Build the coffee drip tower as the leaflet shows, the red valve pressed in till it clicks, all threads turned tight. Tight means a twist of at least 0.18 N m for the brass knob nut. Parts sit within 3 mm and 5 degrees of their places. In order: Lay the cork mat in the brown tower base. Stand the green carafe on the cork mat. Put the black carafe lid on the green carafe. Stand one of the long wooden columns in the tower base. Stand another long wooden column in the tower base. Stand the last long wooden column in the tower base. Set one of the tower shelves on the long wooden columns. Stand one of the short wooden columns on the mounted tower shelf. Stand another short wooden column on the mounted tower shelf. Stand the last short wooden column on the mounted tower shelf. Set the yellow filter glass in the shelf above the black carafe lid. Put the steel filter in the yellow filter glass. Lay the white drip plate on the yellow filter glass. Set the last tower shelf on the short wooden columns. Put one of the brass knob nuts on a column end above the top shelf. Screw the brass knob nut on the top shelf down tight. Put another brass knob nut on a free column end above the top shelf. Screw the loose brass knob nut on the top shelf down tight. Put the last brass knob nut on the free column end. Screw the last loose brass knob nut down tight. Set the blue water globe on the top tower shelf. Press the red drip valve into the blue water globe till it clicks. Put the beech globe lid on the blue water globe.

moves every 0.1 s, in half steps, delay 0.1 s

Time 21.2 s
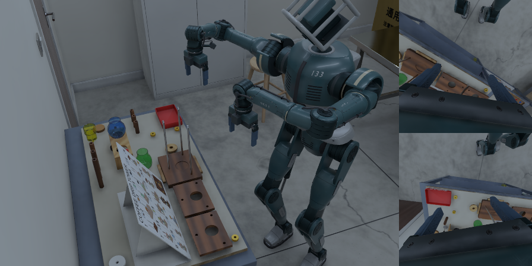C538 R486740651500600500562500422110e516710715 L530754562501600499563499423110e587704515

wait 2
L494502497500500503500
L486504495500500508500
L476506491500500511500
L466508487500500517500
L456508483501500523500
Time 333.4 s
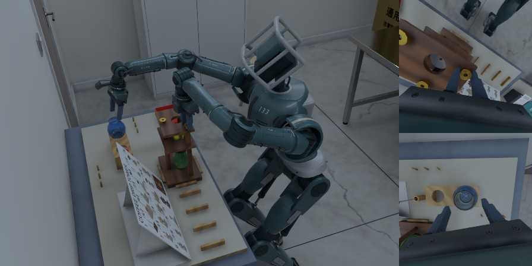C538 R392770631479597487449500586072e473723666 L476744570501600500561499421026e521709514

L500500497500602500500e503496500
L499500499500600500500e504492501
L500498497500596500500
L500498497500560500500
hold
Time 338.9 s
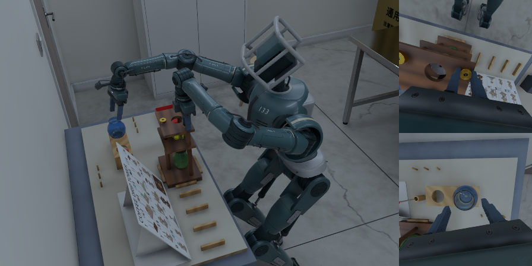C538 R392770631479597487449500586072e473723666 L476744570501600499534499406024e521709514

hold
L501498499500534500500e506492500
L501498499500564500500e506492500
L501498499500546500500
L501498499500518500500
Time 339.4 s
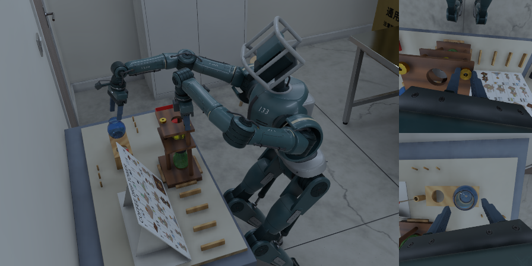C538 R392770631479597487449500586072e473723666 L476744570501600499511499401024e521709514

hold
hold
L501498499500516500500
L501498499500530500500
L501498499500522500500
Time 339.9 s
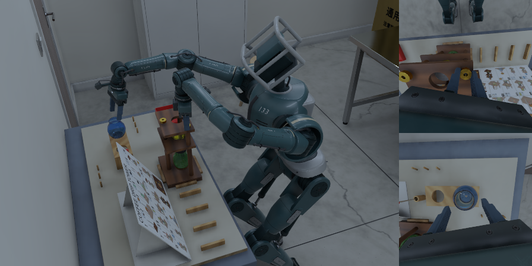C538 R392770631479597487449500586072e473723666 L476744570500600500499500400024e521709514

hold
hold
L501498499500504500514
hold
L501500499
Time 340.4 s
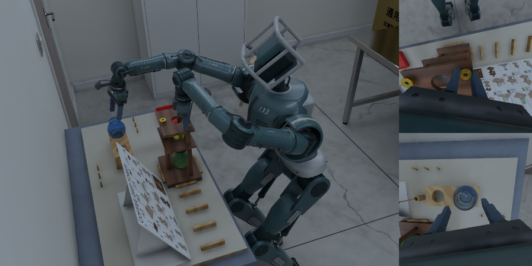C538 R392770631479597487449500586072e473723666 L476744570500600500490500400025e521710513

hold
R500500500499500501500 L500498500
R503498500497500506500 L500486500e510480507
R504496501495500511500 L501472499e517466511
R506494503489500517500e521482559 L507468487e518474501
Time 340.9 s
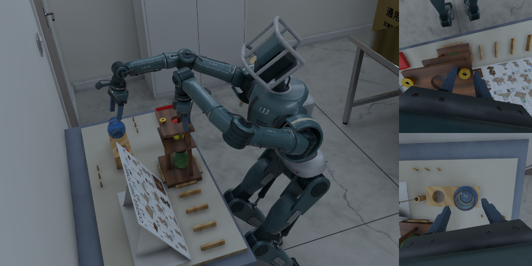C538 R392770631477596486449500586072e474722668 L476743569501600500489500401038e522708514

R507492504486500523500 L511474471
R507492504486500523500 L516482443
R504494504488500519500 L521488420e547488445
R501502501492500512500 L524494407e555490439
R499508499 L524496405e551504438
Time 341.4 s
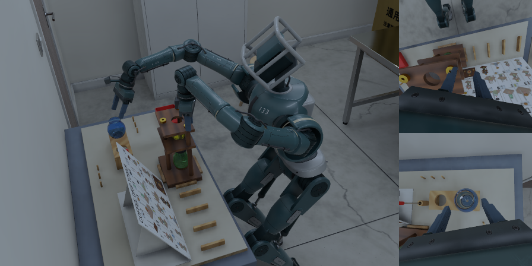C538 R394768632459588476449500586072e480720685 L480737558500600500489500401038e530704507

R496508499499500501500 L526500406e547516439
L529500406e549518442
L530498416
L525498430
L516506454
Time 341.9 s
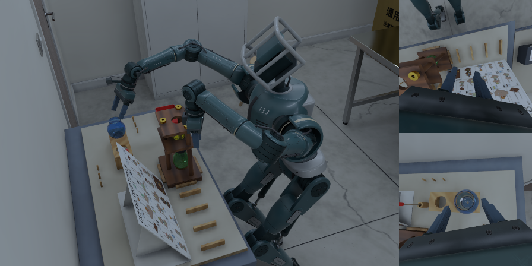C538 R394770632457587474449500586072e481721686 L488736533500600501489501401038e544707490

L508512480
hold
hold
hold
hold
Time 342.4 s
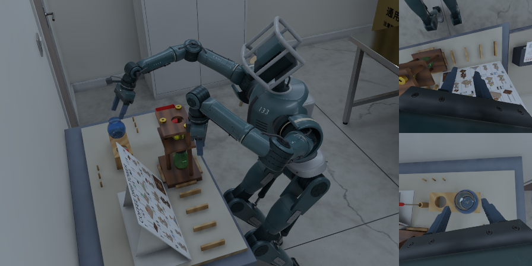C538 R394770632457587474449500586072e481721686 L490738527501600500489500401038e547710487

R491514492
R483528486
R481532485 L499500499
R486528489
R491520495
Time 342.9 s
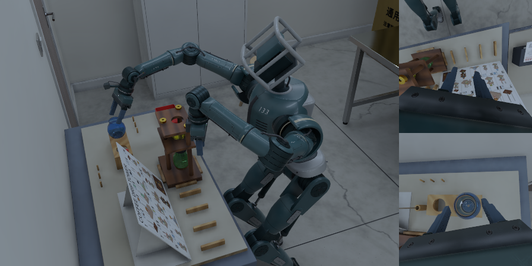C538 R390775629457587474449500586072e478723683 L490738526501600500489500401038e547710487

R496510499
R497504500
R499502499
hold
R500500500500498500476
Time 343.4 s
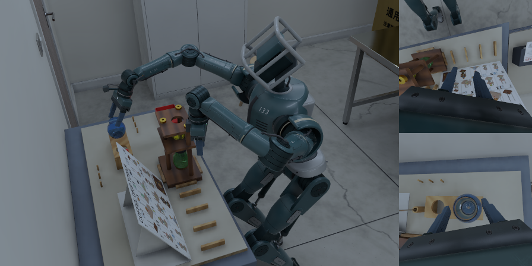C538 R389777628457587474449500586072e477724681 L490738526501600500489500401038e547710487

hold
hold
hold
hold
hold
hold
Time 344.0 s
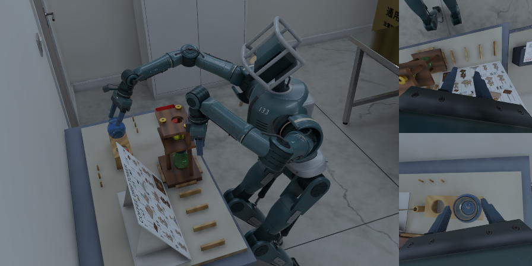C538 R389777628457587474448500585065e477725682 L490738526501600500489500401038e547710487

hold
hold
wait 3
R500484500
R500466500
R501456499
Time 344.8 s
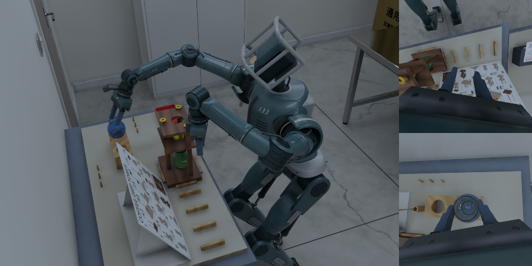C538 R389776629458587474448500585053e477724681 L490738526501600500489500401038e547710487

R501460499
R500476500
hold
hold
hold
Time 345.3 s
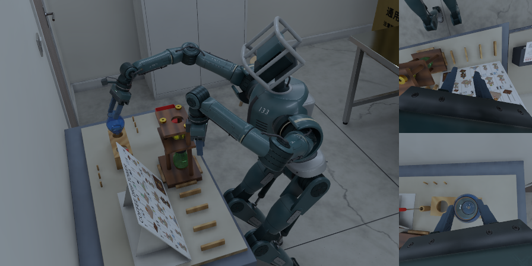C538 R389769628458587474448500585053e478722681 L490738526501600500489500401038e547710487

R508482494500504500500
R519464485500508500500
R537444472500512500500
R550434465500516500500
R558426459500518500500e527444492
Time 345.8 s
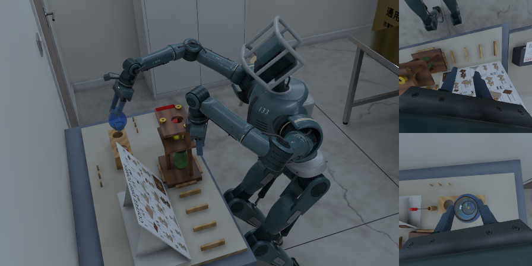C538 R394762625456587476453500588053e480717681 L490738527501600500489500401038e547710487

R561428456500518500500e527442487
R562428455500518500500e526446481
R561430456500518500500
R561432456500514500500
R564430453500508500500 L500500500
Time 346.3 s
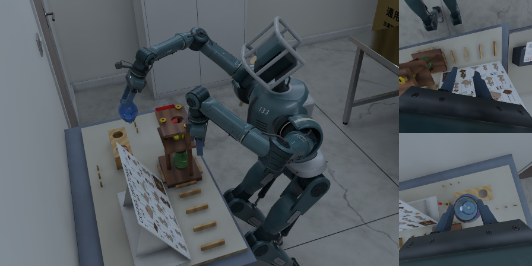C538 R412740612452586485470500595053e487702677 L490738526501600500489500401038e547710487

R564432453
R567432453
R565434454
R570436453
R572442453
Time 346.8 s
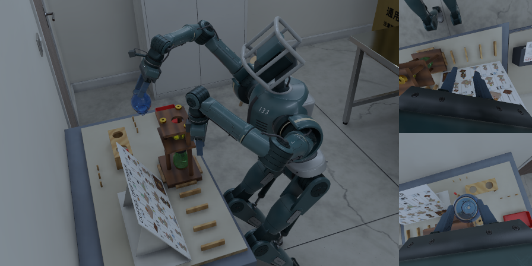C538 R429721599452586486472500596053e494692670 L490738526501600500489500401038e547710487

R575448456e536464474
R578464458
R578482464
R583500468
R583512471
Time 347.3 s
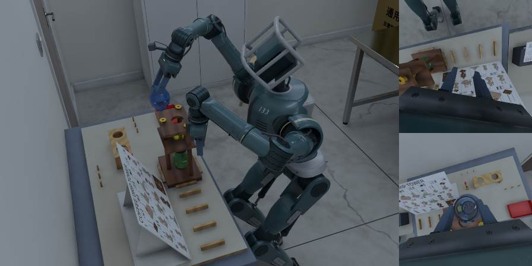C538 R451712588452586486472500596053e503683664 L490738526501600500489500401038e547710487

R566520480
R545520485
R521512492
hold
hold
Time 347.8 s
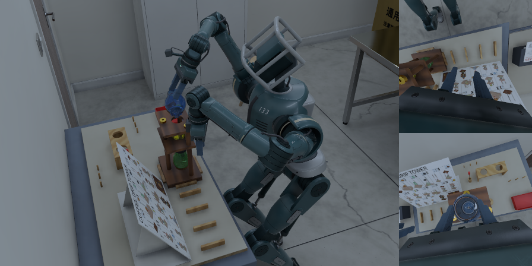C538 R464715584452586486472500596053e507681664 L490738526501600500489500401038e547710487

R499500501
hold
R501508501
R503514503
R502514504499500501500
R501512501
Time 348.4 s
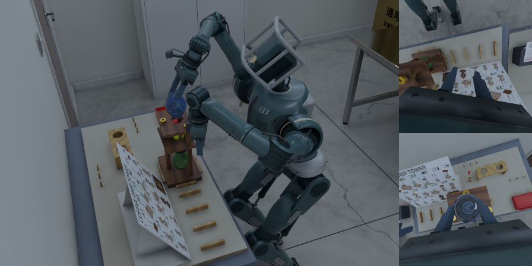C538 R464718584452586485472501596053e507681665 L490738526501600500489500401038e547710487

R500510500
R500510500
R500514500
R500518500
R500524500e501500501
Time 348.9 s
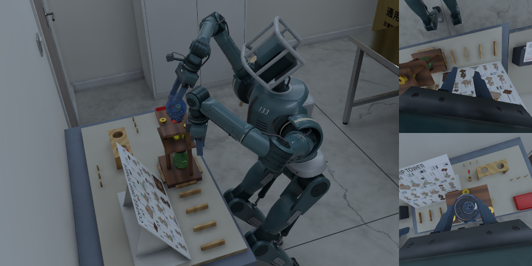C538 R464721584451586485472501596053e506681666 L490738526501600500489500401038e547710487

R500528500
R501522501
R500514500
R500508500
hold
